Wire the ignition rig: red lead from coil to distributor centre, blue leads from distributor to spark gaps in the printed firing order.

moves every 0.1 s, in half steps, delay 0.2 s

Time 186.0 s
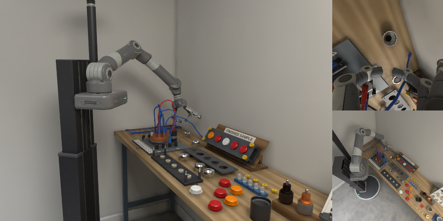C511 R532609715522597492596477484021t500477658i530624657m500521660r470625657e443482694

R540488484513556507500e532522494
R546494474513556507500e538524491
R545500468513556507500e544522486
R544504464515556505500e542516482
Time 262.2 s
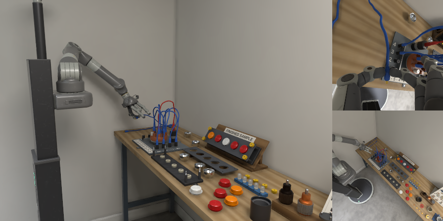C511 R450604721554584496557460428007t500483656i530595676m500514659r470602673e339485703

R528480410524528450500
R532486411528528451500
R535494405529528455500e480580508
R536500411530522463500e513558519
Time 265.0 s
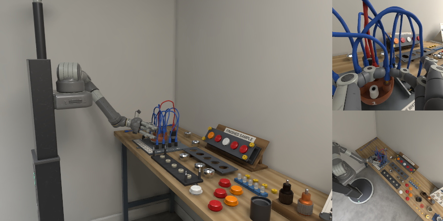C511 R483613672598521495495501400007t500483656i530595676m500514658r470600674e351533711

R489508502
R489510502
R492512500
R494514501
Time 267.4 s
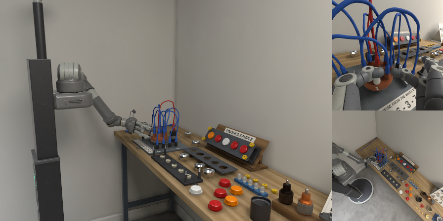C511 R474612673597523496496501400015t500479657i530601673m500518659r470605672e344530710

R458472524499490535500i500511491r500510492e520364492
R460474529499490535500i500507494r500508493e540356482
R463474533497490534500i500503497r500506495
R466478540497486534500i500505496
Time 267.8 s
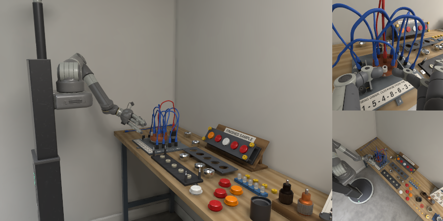C511 R463606678588547502503500400020t500477658i530621660m500521660r470620661e345503710

R467480544497486536500
R467480553496484538500
R467480561494480542500i500501499
R468482567493476544500
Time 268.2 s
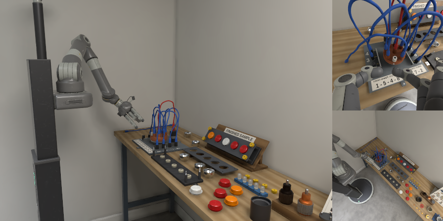C511 R454601688573568509512500401020t500477658i530624657m500521660r470625657e356472701

R471486574490474541500
R473490576486472540500
R475492583484466538500
R481492586485462536500
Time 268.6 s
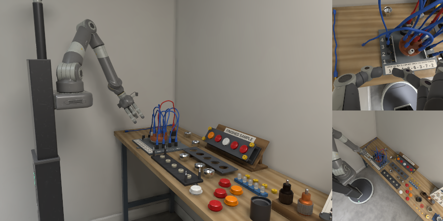C511 R446599703547587514530499405020t500477658i530625657m500521660r470625657e371450685

R486496589483458533500e591500473
R492496592482452531500e586520491
R499498587482450529500
R516498575483448525500
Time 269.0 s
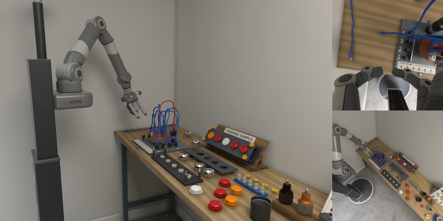C511 R441598722520597511558497418020t500477658i530625657m500521660r470625657e388446677

R528502563482446521500
R538510554482446517500
R541518551484446511500
R544524547482444507500
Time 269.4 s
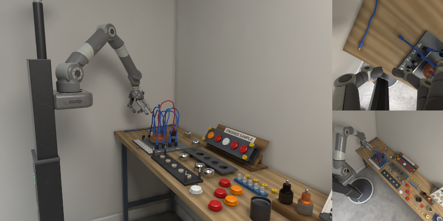C511 R445598737501600500585499448020t500477658i530625657m500521660r470625657e404456679

R544532545483444505500
R544542545483444503500
R550556536484448501500
R560574518486458499500
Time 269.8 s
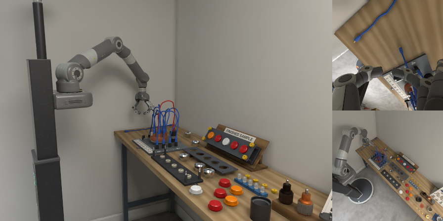C511 R454604747499599485599500489020t500477658i530625657m500521660r470625657e413474688

R561584502492470498500
R547582491496484497500
R529572487500494498500
R512556490
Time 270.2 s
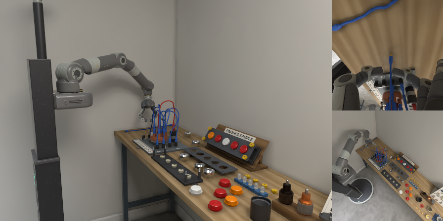C511 R467620750503597476598501518020t500477658i530625657m500521660r470625657e417499695

R505536495
R502516498502500498500
hold
hold
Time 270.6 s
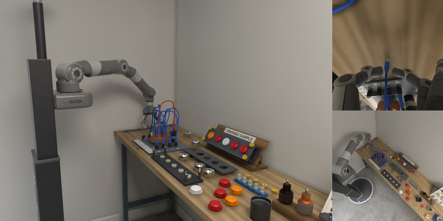C511 R469631748504597476598500519020t500477658i530625657m500521660r470625657e420510696

hold
R500500500
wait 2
R503516486510506502500
R504532472518512504500
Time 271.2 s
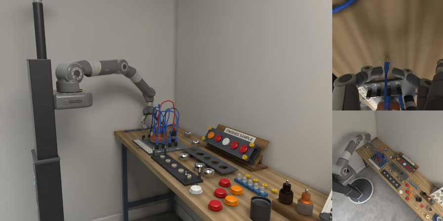C511 R469631748505597477598500519020t500477658i530625657m500521660r470625657e420510696

R505532473
R503522484506504501500
R499514494
R499508496500500500500t500504500m500496500
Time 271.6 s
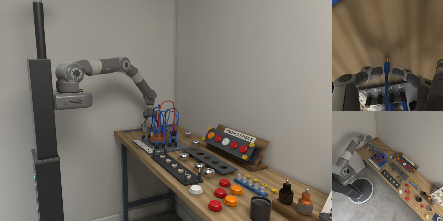C511 R470636744502599484599500514020t500477658i530625657m500521660r470625657e424507692

R500504498t500505500m500495500
Rm500495500
R500502502t500504500m500495500
Rt500502499i500499501m500495498
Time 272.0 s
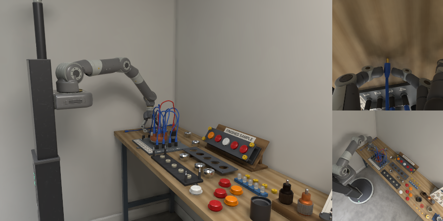C511 R470639743502599485599500513015t500479658i530625657m500518660r470625657e424507692

Rt500509495i500496504m500483490r500497503
Rt500515489i500493506m500474481r500493506
Rt500517488i500492507m500472479r500491508
R500496498t500518489i500490507m500471480r500492506
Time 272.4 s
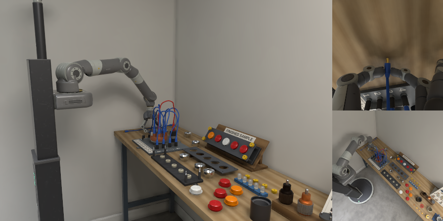C511 R470639743502599485599500513010t500481658i530624658m500515660r470624658e424507692

R498484498498496498500i500493505r500492506
R497470495495490497500i500494504r500493505
R492454488491482494500i500492505
R488446479487476491500
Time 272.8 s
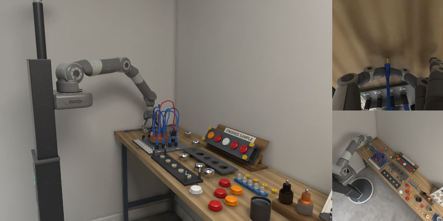C511 R470638743502599485599500514008t500483656i530613667m500514659r470613667e424506692

R484448466484466487500i500494504r500501499
R480456455480458486500i500495503
R480462447477454483500e447438510
R481464443477454483500i500499500
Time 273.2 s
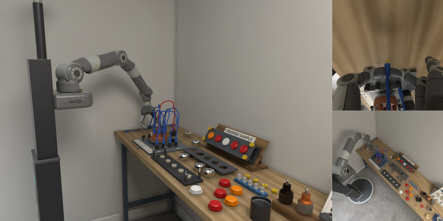C511 R468627738513597478594495533008t500483656i530604672m500514659r470606672e417493694

R487472434475454483500i500499500
R492480427475452481500
R497488422477452481500t500517490i500497501
R504494419479456484500i500496502
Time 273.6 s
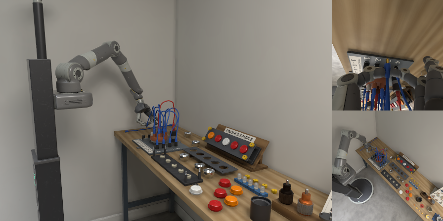C511 R465619725534589471575492565008t500483656i530601674m500514659r470603674e405480696

R518510430482468488500
R531524449487482491500i500496502
R533530468495492497500
R528524481
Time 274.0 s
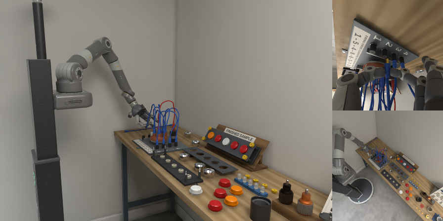C511 R466618709554580473550496587008t500483656i530597675m500514659r470603674e392476699

R514512491
R505504497500500498500
R500500500
hold
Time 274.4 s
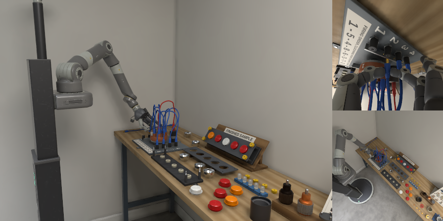C511 R472623704556578473547498588008t500483656i530595677m500514659r470603674e393481701

hold
hold
hold
hold
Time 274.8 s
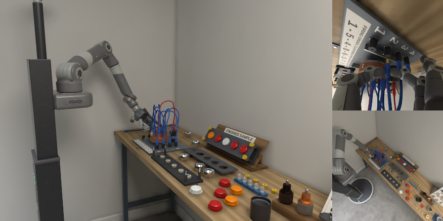C511 R472623704557578473546497589008t500483656i530595677m500514659r470603674e392482702

R500504500
R500510500
R500512500
R500508500
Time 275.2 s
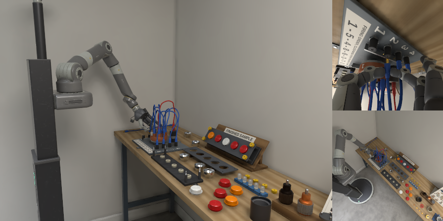C511 R472623704557578473546497589008t500483656i530595677m500514659r470603674e392482702

R502506498
R505506497
R500504500
R493504503
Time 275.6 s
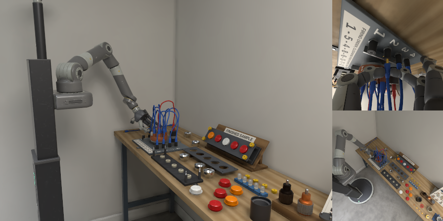C511 R472626704557578473546497589008t500483656i530595677m500514659r470603674e392484703

R489506504
R489506504
R489508504m500470478
R489512504
